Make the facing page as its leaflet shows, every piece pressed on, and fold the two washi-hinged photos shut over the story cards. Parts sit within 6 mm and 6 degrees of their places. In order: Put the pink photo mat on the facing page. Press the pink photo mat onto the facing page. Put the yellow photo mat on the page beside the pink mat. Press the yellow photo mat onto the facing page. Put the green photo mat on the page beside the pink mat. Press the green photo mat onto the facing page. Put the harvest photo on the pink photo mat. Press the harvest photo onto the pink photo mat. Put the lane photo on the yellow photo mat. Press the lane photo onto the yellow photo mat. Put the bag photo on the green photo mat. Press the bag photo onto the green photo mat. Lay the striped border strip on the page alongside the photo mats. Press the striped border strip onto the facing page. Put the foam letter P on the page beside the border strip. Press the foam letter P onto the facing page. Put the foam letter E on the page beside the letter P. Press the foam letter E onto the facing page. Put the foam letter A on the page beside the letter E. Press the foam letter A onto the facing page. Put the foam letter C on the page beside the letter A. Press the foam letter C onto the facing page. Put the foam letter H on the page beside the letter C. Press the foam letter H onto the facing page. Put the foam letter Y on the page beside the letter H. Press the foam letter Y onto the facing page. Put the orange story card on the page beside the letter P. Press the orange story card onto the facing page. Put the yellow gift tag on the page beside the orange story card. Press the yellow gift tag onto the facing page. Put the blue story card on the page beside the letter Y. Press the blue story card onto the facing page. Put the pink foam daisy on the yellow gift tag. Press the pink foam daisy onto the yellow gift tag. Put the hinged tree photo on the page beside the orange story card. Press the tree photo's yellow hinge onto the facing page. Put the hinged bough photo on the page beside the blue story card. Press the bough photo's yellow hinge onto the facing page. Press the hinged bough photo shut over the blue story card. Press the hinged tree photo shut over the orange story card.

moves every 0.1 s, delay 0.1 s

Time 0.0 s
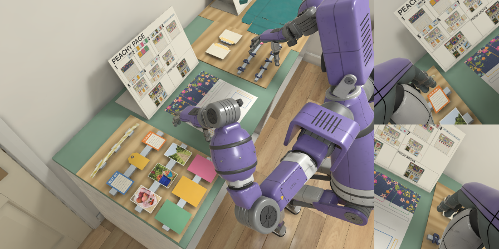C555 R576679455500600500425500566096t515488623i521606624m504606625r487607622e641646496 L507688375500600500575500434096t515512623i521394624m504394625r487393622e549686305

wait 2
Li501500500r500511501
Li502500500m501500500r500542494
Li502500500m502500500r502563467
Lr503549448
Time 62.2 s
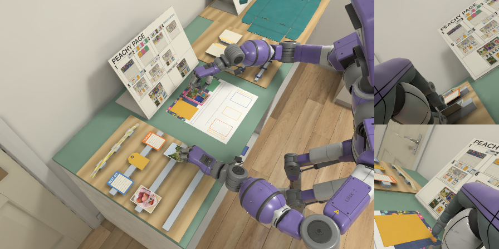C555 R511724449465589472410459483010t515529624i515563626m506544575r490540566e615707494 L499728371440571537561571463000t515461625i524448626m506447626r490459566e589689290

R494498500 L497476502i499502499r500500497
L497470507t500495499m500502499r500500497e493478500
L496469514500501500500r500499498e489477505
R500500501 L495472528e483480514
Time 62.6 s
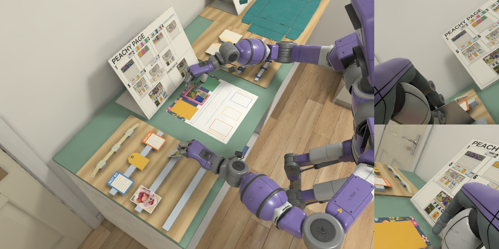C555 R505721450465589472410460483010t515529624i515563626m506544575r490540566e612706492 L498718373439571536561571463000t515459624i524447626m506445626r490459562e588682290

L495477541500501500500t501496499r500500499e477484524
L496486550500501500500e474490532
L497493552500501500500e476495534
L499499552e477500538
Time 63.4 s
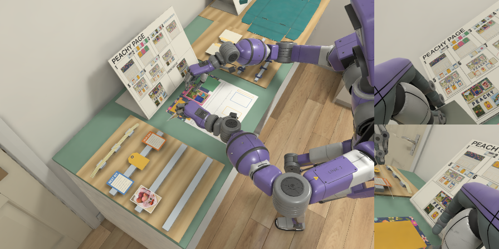C555 R505721450465589472410459483010t515529624i515563626m506544575r490540566e612706492 L495709410441571538560571462000t515459625i524447626m506445626r490459561e570677316

L506513548500501501500e492512542
L508514539e496513533
L507512526e498510523
L505508513e499506513
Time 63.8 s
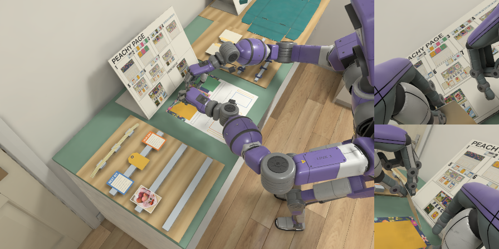C555 R505721450465589472410459483010t515529624i515563626m506544575r490540566e612706492 L497714430441571539559571461000t515459625i524447626m506445626r490459561e566681332

Le500502504
L500499500
hold
L500501500501500499500
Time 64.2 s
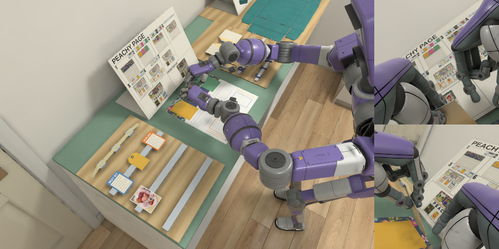C555 R505721450465589472410459483010t515529624i515563626m506544575r490540566e612706492 L499716434441570539559571461000t515459625i524447626m506445626r490459561e566683336

L501506498503496498500
R499500500 L503512496504492497500
R492501499 L506514496503493498500
R485503497500499500500 L507513495
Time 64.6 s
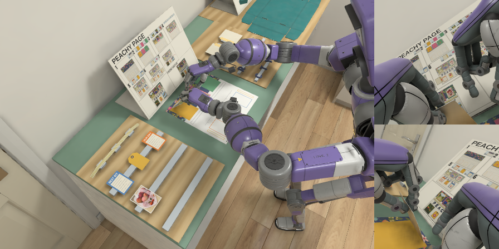C555 R504721450465589472410459483010t515529624i515563626m506544575r490540566e612706492 L499719433440571538563571468000t515459625i524447626m506445626r490459561e566685336

R479505491 L506513494m500503498
R475507486 L506513495
R475509482 L506511497
R478511482501499500500 L505511497
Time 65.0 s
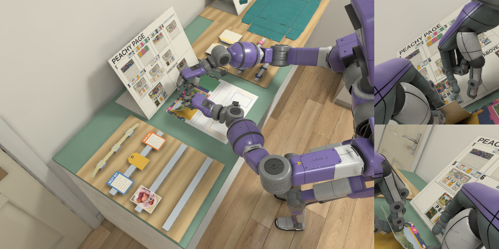C555 R497723447465589471410460482010t515529624i515563626m506544575r490540566e605705485 L502724431440570537564571469000t515459625i524447626m507446625r490459561e568690335

R483511485 L503510498
R487511487500500501500 L502509499e501502500
R493511493 L502508499
R498511498 L501506499
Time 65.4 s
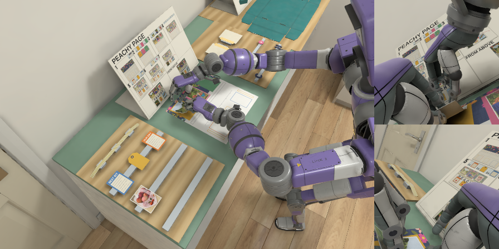C555 R488728439466589471411459481010t515529624i515563626m506544575r490540566e598705477 L503729430440570537563571469000t515459625i524447626m507446625r490459561e569692334

R500510500
R500508500 L500501500
hold
Lt500497499m499502499
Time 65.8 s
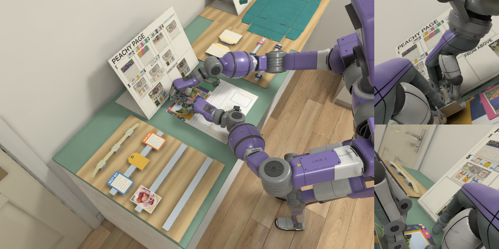C555 R488731439465589471411459481008t515530624i515563626m506544575r490540566e598706476 L504730430440570537564571469000t515459625i524447626m507446625r490459561e569693334

Rt500499501 Lt500499500i500501500m500501500
Lt500501500i500499500m500499500
Rt500498501 Lt500501500i500498500m500498500
Rt500497501 Lt500502500i500497500m500498500
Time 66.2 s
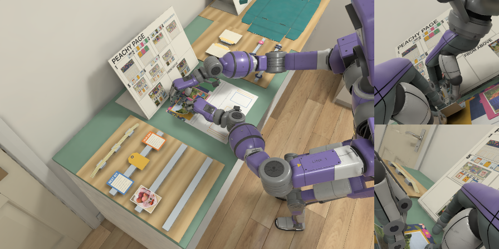C555 R488731439465589471411459481007t515531624i515563626m506544575r490540566e598706476 L504730430440570537564571469000t515460625i524447626m507445625r490459561e569693334

Lt500503500i500497500m500497500
Rt500496501 Lt500507500i500494500m500494500r500500501
Lt500508499i500494499r500501503
Rt499495501 Lt500508499m500497500r500501504
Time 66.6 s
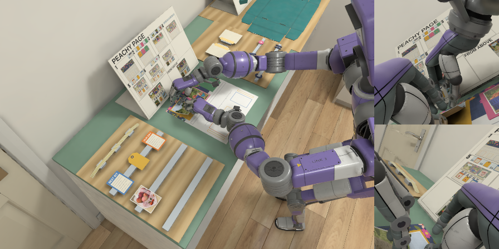C555 R488731439465589471411459481007t516531624i515563626m506544575r490540566e598706476 L504730430440570537564571469009t515465625i524442626m506440625r490459561e569693334

Li500498500
Lr500500502
L502498499t501502500
Rt497495501 L504497498r500500501
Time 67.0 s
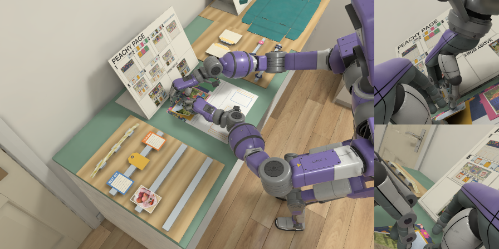C555 R488731439465589471411459481008t517530624i515563626m506544575r490540566e598706476 L504730430440570537563571469016t515470624i524438625m506438625r490460565e569693334

L506497496t501500500
L508498494
Rt496494500 L512495492t500496500i499501500m500501500r500499499
R500504501 L514492491t499501500i499500500m500499500r500500501
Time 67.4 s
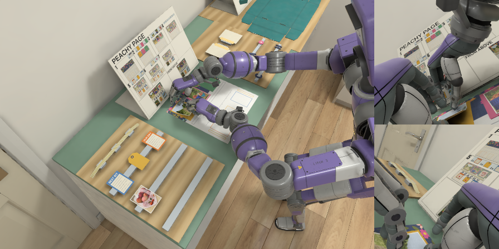C555 R488731439465589471411459481008t516530625i515563626m506544575r490540566e598706476 L507729428440570537563571469017t516470624i524438625m506438625r490460566e569693332

L509494493t500497500i500501500m500501500r500500499
Lt499500501i501499500m500499501r500500501
hold
Li500499500m500499500
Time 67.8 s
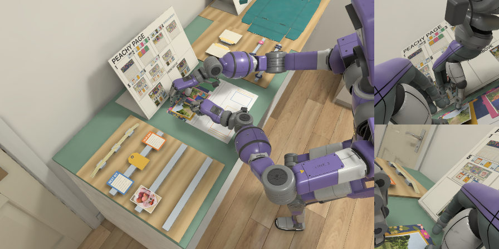C555 R488731439465589471411459481009t515530624i515563626m506544575r490540566e598706476 L510727425440570537564571469015t515469624i524439625m506438626r490460566e570692327

hold
hold
R498498499 L496492491t500502500i500498500m500498500e499490491
R497493495t496494502 L492485479e500484480
R503494491 L487483463500501500500e504483468
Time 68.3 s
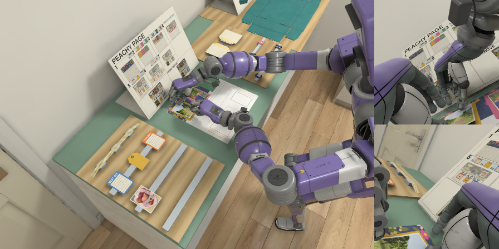C555 R488731439465589471411459481012t514527624i515563626m506544575r490540566e598706475 L509724423440570537563571469018t515470625i524437625m506437625r490460566e569691326

R511498489t501502500 L484487453e510485460
R510506494t503505499 L483488448499501500500e513486459
R504509498 L482491447e516488461
R501508500 L482494447499501500500e517491465
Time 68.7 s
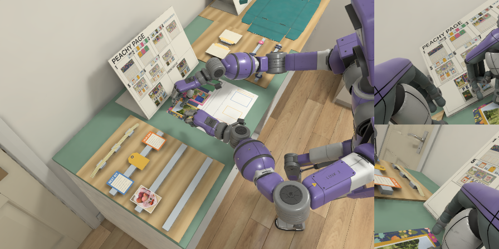C555 R491731435465589472411459481010t514528625i515563626m506544575r490540566e599707476 L503719403440571537563571468020t515471625i524436625m506436625r490460566e573684311

L480494445e519493467
R499498499 L481496446e520494469
R500493498 L482497447499501501500e519497474
R506493495 L482498446
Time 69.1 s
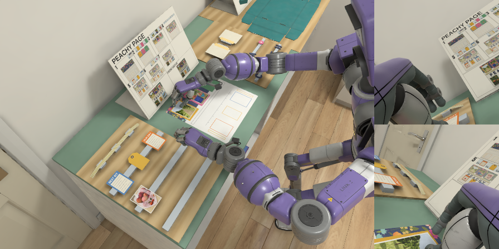C555 R491731435465589472411459481009t515530624i515563626m506544575r490540566e599708476 L495717380440571537563570466020t515471625i524436625m506436625r490460566e581681297

R513498493e507503507 L482498447
R510506494 L482497447
R504510498 L482498447499501500500
R501508499 L481500446
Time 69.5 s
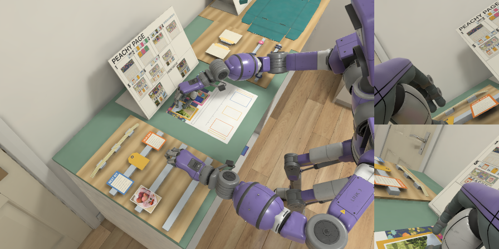C555 R494731433465589472411459481009t515529624i515563626m506544575r490540566e601709478 L488715358440571537562571465020t515471625i524436625m506436625r490460566e589682289

R500503499 L481501445
R499498499 L481503446499500501500
R500493499t500497501 L482504448
R507493495 L485505456500501501500
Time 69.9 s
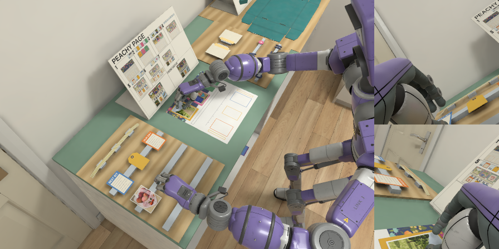C555 R495731433465589472411459481009t515530624i515563626m506544575r490540566e602709478 L480716335440571537561570463020t515471625i524436625m506436625r490460566e593692288

R513497492 L490505468
R510500494t501500500 L494504482
R503500498t500501500
R500500500 L499500500
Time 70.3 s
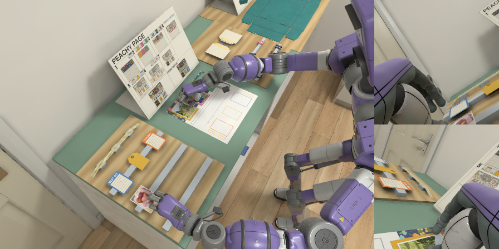C555 R498730431465589472411459481010t515529625i515563626m506544575r490540566e604710479 L476718323440571538560571463020t515471625i524436625m506436625r490460566e591696291

hold
R500501500 L500502500
R500505500 L499511499504499498500
R500509500 L498521499508499496500
